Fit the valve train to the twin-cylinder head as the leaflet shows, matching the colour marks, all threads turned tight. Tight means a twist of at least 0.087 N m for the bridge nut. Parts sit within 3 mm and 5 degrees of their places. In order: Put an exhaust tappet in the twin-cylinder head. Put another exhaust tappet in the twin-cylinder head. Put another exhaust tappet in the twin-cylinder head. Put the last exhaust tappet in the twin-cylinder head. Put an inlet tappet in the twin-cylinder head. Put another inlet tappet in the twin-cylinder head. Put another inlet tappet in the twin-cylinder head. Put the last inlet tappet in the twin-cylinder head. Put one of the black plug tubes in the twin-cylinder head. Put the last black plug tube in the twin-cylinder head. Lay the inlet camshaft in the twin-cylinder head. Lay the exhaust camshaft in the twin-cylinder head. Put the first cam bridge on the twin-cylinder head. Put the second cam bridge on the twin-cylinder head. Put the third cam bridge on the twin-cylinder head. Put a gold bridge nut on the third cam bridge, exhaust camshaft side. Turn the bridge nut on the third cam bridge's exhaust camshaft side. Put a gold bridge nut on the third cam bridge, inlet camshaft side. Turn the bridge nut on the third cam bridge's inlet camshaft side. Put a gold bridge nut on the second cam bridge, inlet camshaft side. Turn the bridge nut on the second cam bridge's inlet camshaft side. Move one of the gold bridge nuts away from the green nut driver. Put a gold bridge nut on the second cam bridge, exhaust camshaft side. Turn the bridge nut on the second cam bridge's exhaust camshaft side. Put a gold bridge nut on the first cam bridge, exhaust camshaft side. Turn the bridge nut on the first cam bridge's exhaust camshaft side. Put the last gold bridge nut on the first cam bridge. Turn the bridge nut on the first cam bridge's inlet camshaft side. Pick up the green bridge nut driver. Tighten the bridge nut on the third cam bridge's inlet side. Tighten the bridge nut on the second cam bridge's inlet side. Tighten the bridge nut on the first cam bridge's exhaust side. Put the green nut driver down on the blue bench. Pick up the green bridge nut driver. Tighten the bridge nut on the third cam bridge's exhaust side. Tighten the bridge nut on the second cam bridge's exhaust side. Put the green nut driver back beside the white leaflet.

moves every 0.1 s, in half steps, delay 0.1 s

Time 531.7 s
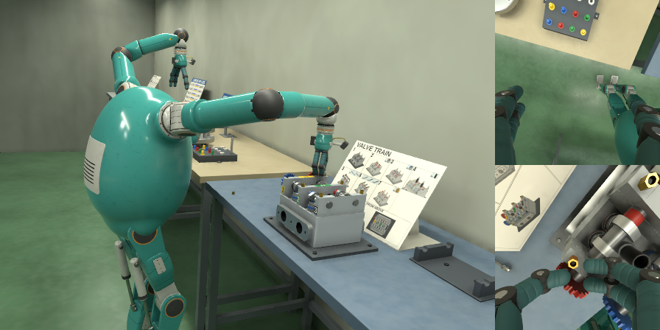C514 R569591601501600499463500407014t500484629i512515631m488514630e516529548 L416535775501600500560500420126t500575645i512426647m488426647e352506751

hold
hold
hold
R498496499
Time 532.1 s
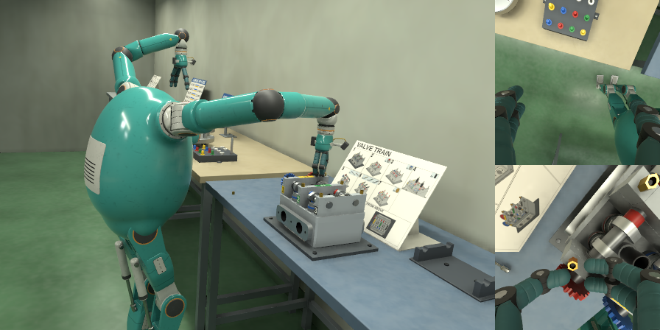C514 R569592601500600499462500407015t500484629i512515631m488515631e515529548 L416535775500600500560500420126t500575645i512426647m488426647e352506751

hold
hold
hold
hold
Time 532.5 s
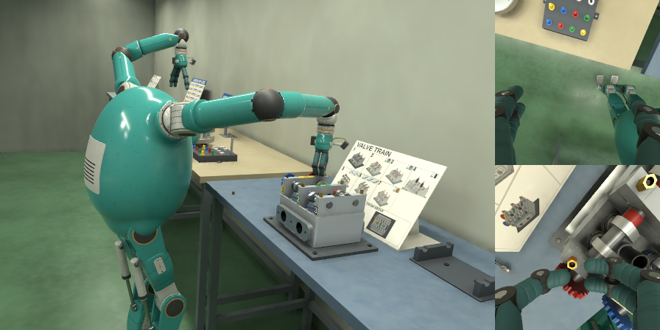C514 R569591600500600499462500407015t500484629i512515631m488515631e515529547 L416535775500600500560500420126t500575645i512426647m488426647e352506751

R514496502
R529492503t500497500i500503500m500503500
R520484504
R503474503500498500500m500503500
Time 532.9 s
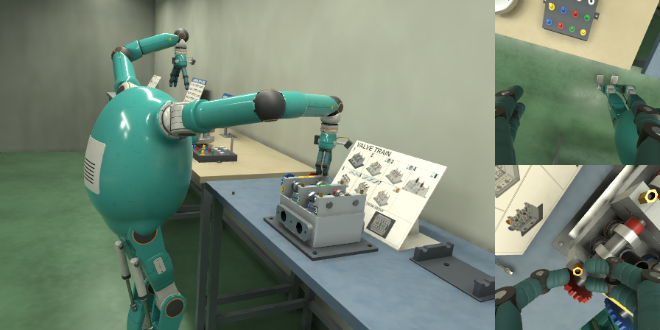C514 R573590601500600499462499407017t500482629i512516631m488516631e517529549 L416535775500600500560500420126t500575645i512426647m488426647e352506751

R481470514500486500500
R462474528500472500500
R452490536500458500500
R449504539500444500500
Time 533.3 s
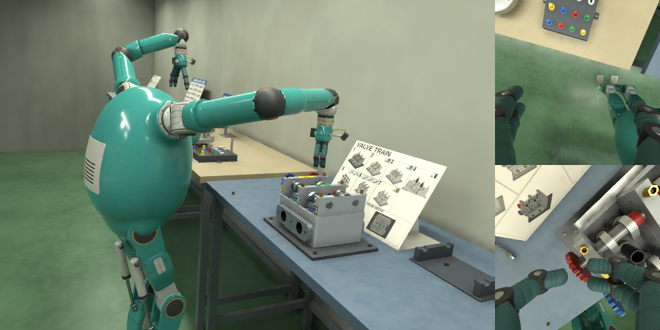C514 R567584605501600499477500403020t500481629i512518631m488518631e516528550 L416535775500600500560500420126t500575645i512426647m488426647e352506751

R447514538499432502500
R447516538499426502500
R448518541500424500500
R449520539500424500500e504498506
